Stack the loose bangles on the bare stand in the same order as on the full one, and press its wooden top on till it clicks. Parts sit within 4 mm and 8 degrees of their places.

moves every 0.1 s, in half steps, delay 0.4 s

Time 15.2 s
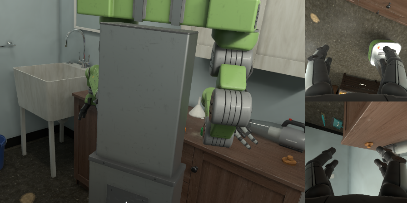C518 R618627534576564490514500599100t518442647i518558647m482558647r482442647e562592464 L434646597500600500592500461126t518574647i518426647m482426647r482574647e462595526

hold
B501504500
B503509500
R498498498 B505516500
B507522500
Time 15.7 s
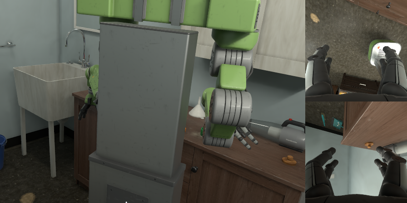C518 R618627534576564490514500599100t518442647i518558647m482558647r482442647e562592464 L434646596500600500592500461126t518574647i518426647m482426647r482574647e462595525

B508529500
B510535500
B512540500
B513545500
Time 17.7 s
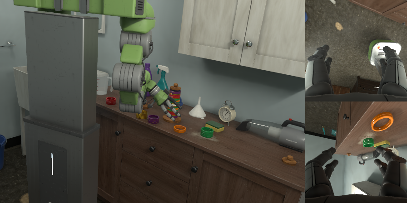C518 R540627598576564489514500599100t518442647i518558647m482558647r482442647e486592526 L355647661500600500592500461126t518574647i518426647m482426647r482574647e387595588

B514546500
B512541500
B511535500
B509529499
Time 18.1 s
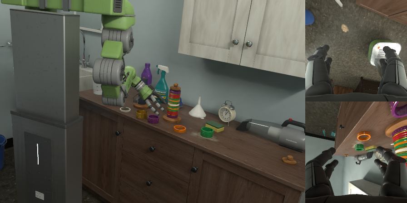C518 R520627614576564490514500599100t518442647i518558647m482558647r482442647e466592542 L336646677500600500592500461126t518574647i518426647m482426647r482574647e367595604

B507523500
B505518500
B503511500
hold
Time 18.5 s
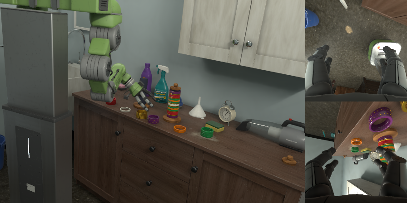C518 R507627625576564489514500599100t518442647i518558647m482558647r482442647e452592553 L323647688500600500592500461126t518574647i518426647m482426647r482574647e353595615

hold
hold
hold
hold
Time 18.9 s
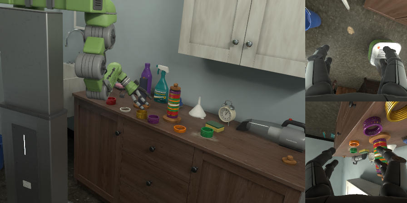C518 R502627629576564489514500599100t518442647i518558647m482558647r482442647e446592559 L318647692500600500592500461126t518574647i518426647m482426647r482574647e347595621

hold
hold
hold
hold
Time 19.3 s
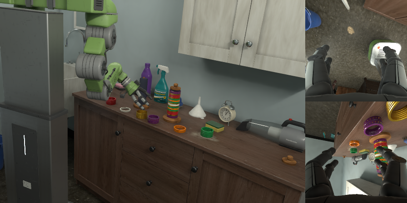C518 R503627628576564490514500599100t518442647i518558647m482558647r482442647e446592559 L319646691500600500592500461126t518574647i518426647m482426647r482574647e347595621

hold
R507506505
R513514514
R526526530
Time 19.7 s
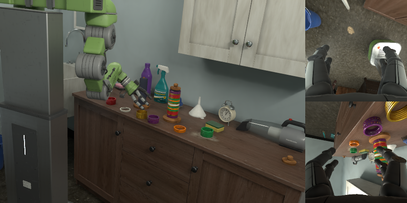C518 R502627629576564489514500599100t518442647i518558647m482558647r482442647e446592559 L318646692500600500592500461126t518574647i518426647m482426647r482574647e346595621

R536538542
R541544548
R541542546
R531532535
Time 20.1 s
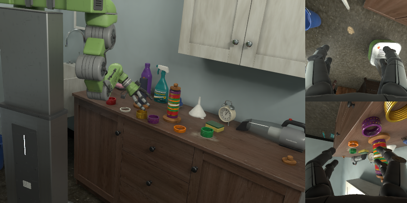C518 R504629631576564489514500599100t518442647i518558647m482558647r482442647e446593560 L318646692500600500592500461126t518574647i518426647m482426647r482574647e346595621

R520520521
R508508509
R502500502
hold
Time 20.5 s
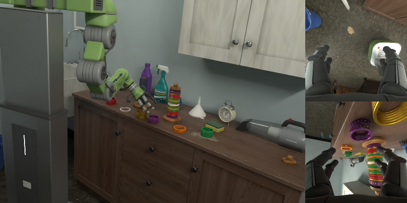C518 R513637641576564489514501599100t518442647i518558647m482558647r482442647e448596571 L318646692500600500592500461126t518574647i518426647m482426647r482574647e346595621

hold
hold
hold
hold
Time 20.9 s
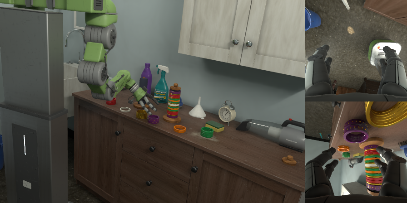C518 R514639643576564489514500599100t518442647i518558647m482558647r482442647e449597574 L318646692500600500592500461126t518574647i518426647m482426647r482574647e346595621

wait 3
R506514499t500508500i500495500m500495500r500505500
R512530500t500514500i500490500m500490500r500511500
R514538500t500513500i500489500m500489500r500511500
R512538498t500507500i500489500m500489500r500511500
R506532499i500489500m500489500r500511500
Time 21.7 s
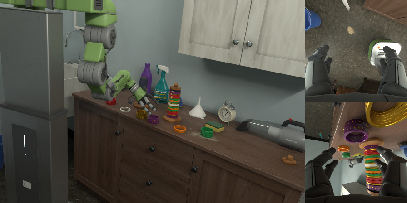C518 R514640643576564489514500599098t518444647i518557647m482557647r482443647e449598574 L318646692500600500592500461126t518574647i518426647m482426647r482574647e346595621

R502524500t500502500i500495500m500495500r500505500
R500512498t500504500i500495500m500495500r500505500
R500504498t500497500i500496500m500496500r500504500
Rt500503500i500488499m500488499r500512499
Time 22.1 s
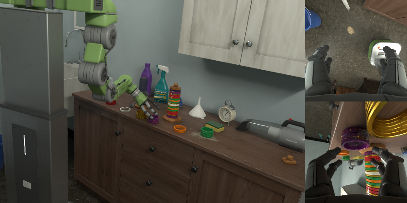C518 R517647643576564489514500599073t518456647i518545647m482545647r482455647e450599575 L318646692500600500592500461126t518574647i518426647m482426647r482574647e346595621

Rt500507499i500483497m500484497r500516497
Rt500509499m500486497r500514497
Rt500511499i500486498m500490498r500510498
Rt500509500i500490499m500498501r500502501
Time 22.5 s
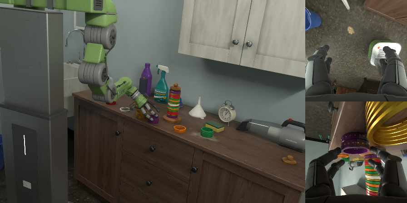C518 R517650643576564490514500599068t518456647i518540647m482539647r482461647e450600576 L318646692500600500592500461126t518574647i518426647m482426647r482574647e346595621

Rt500507500i500492500m500503502r500497502
R502496498t500505500i500494500m500507502r500493502
R502486498t500504500i500494500m500506501r500494501
R500472500t500503499i500494499m500505500r500495500
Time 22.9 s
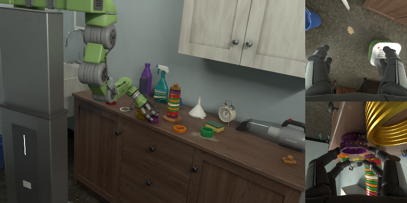C518 R517650643576564490514500599064t518456646i518536646m482523644r482477644e450600576 L318646692500600500592500461126t518574647i518426647m482426647r482574647e346595621

R497448509500496500500t500503500i500495499m500504500r500496500
R494424521500490500500t500502500e499476504 Le500502500
R488412537500486500500e500470512 Le500504500
R482408550500484500500i500496500
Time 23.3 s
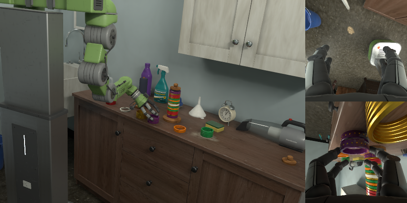C518 R517647643576564490514500599065t518457647i518538647m482530646r482470646e450600575 L318646692500600500592500461126t518574647i518426647m482426647r482574647e346595621

R480412560500482500500m500501500r500499500
R480414569500480500500
R480418571500480500500
R478420573502480500500t500504500i500495499m500499500r500501500
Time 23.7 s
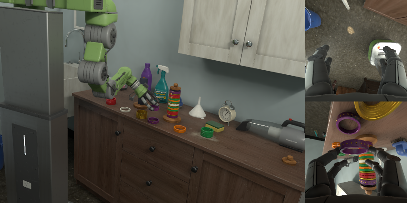C518 R515633649576564495506500600065t518456647i518537647m482532646r482468646e450596576 L318646692500600500592500461126t518574647i518426647m482426647r482574647e346595621

R477424575502480500500t500505500i500494499m500498500r500502500
R475428578500478500500
R475432579500478500500t500504500m500499500r500501500
R474438584500480500500t500503500i500495500m500501500r500499500
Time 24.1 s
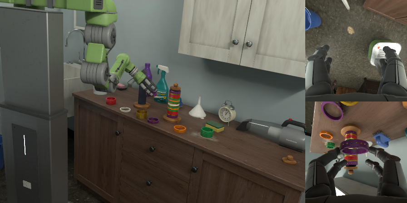C518 R511615664576564506492500600065t518456647i518537647m482533646r482467646e450590584 L318646692500600500592500461126t518574647i518426647m482426647r482574647e346595621

R471450590502480502500i500496500
R470464593502480502500
R471488588502484500500
R473508580502486500500t500502500
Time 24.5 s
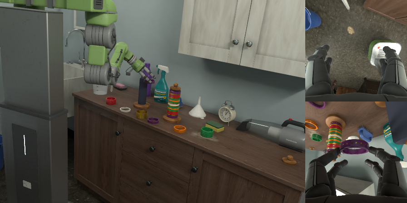C518 R505601681575564517477501597065t518456647i518537647m482531646r482469646e450584596 L318646692500600500592500461126t518574647i518426647m482426647r482574647e346595621

R481520556500490500500m500501501r500499501
R489518530
R495512509502496502500m500501500r500499500
Rt500503500
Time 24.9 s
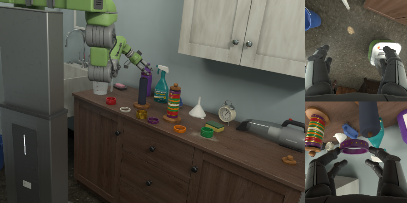C518 R499596703572564526465500594065t518456647i518538647m482532646r482468646e449576612 L318646692500600500592500461126t518574647i518426647m482426647r482574647e346595621

R501500496m500499500r500501500
Rm500499500
Rt500505500i500494499m500498500r500502500
Rt500504500
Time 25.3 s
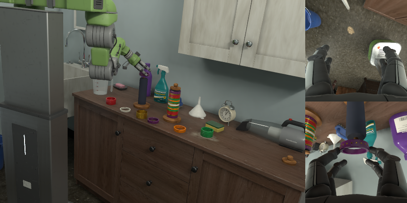C518 R497598708571564529462500593065t518456647i518537647m482533647r482467647e449576615 L318646692500600500592500461126t518574647i518426647m482426647r482574647e346595621

Rm500499500
Rt500503500i500495500m500501500r500499500
Ri500496500
Rt500502500
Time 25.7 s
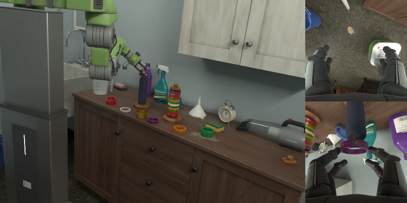C518 R497598708571564529462500593065t518456647i518537647m482532646r482468646e449576614 L318646692500600500592500461126t518574647i518426647m482426647r482574647e346595621

R501498496
R503498495m500501500r500499500
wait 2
Rt500503500m500499500r500501500
Rt500504500i500494500m500498500r500502500
Ri500493499
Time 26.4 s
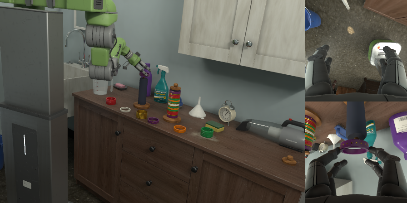C518 R497598708571564529462500593065t518456647i518538647m482533646r482467646e449576614 L318646692500600500592500461126t518574647i518426647m482426647r482574647e346595621

Ri500494499
Ri500495499
Rt500503500m500501500r500499500
Ri500496500
hold
Rm500501500r500499500
R500504500m500501500r500499500
R497514505500500498500
R497526505
R498536502
R500548498i500495499m500499500r500501500
R501560496
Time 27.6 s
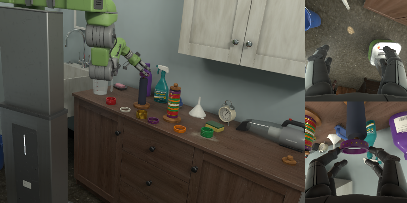C518 R497599708571564529462500593065t518456647i518538647m482533646r482468646e449576615 L318646692500600500592500461126t518574647i518426647m482426647r482574647e346595621

R501578496
R502596498
R502608498
R502610498i500496500m500501500r500499500
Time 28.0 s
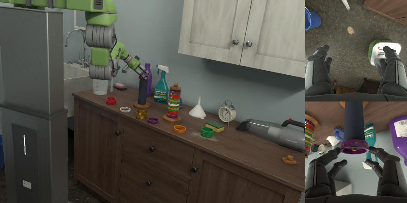C518 R496606709571564529462500593065t518456647i518537647m482533646r482467646e448579614 L318646692500600500592500461126t518574647i518426647m482426647r482574647e346595621

R501602496
R499590496
R499568496
R500544498
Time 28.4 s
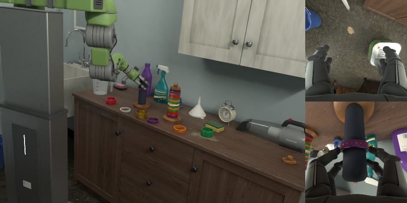C518 R497625709571564529462501593065t518456647i518537647m482532646r482468646e448585614 L318646692500600500592500461126t518574647i518426647m482426647r482574647e346595621

R502524498i500495500m500499500r500501500
hold
hold
Ri500495499
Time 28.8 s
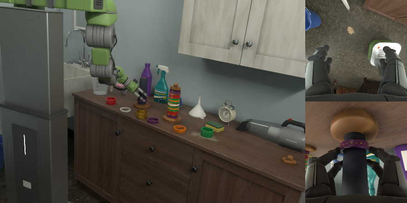C518 R497644709572564529462501593065t518456647i518538647m482533646r482467646e448589615 L318646692500600500592500461126t518574647i518426647m482426647r482574647e346595621

hold
Rt500502500i500498500
R500500498t500501500i500500501
Rt500499500i500501500m500501500r500499500
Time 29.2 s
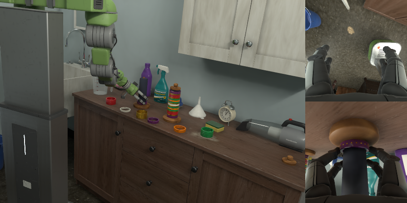C518 R497648709571564529462500593065t518456647i518537647m482532646r482468646e449589615 L318646692500600500592500461126t518574647i518426647m482426647r482574647e346595621

Rt500498500i500501500m500502500r500498500
R495496495t500497500i500502500m500503500r500497500
R486494488t500497500i500503500m500504500r500496500
R466490480502502500500t500492500i500510500m500513500r500487500
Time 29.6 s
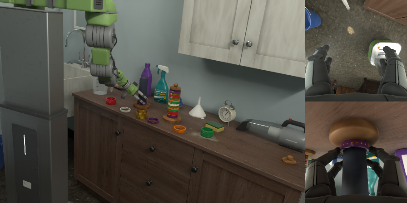C518 R496648709571564529462500593067t518456647i518539648m482532646r482468646e449589615 L318646692500600500592500461126t518574647i518426647m482426647r482574647e346595621

R442486470500504500500t500487500i500515499m500520500r500480500
R425480454500504500500t500486500i500516499m500521500r500479500
R423476441500506500500t500492500
R438474424500506500500t500498500
